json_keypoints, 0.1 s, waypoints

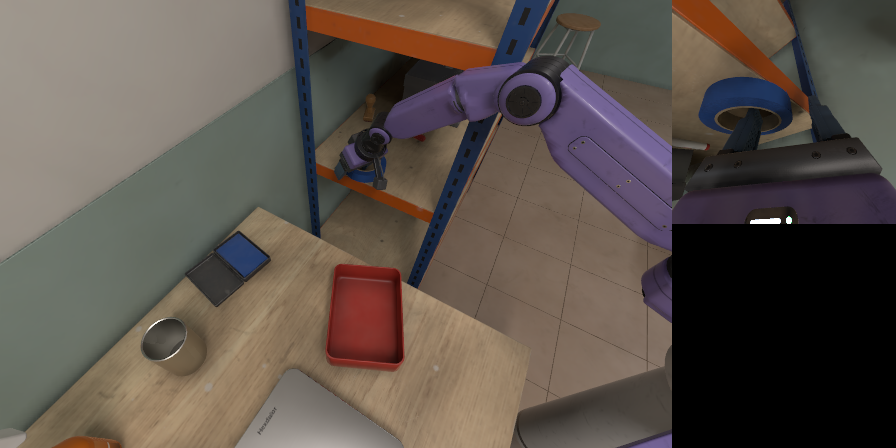R 645 344 21, 48 15 -87, -30 95 0, 66. Camera 53 523 572, 60 -14 -79, -23 -97 0
{"arm": {"points": [588.1, 326.9, 125.3, 658.1, 303.4, 21.4, 632.4, 385.6, 21.2]}}

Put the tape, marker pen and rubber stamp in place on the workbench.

{"arm": {"points": [588.2, 328.0, 126.4, 652.0, 323.2, 22.3, 638.5, 367.3, 22.2]}}
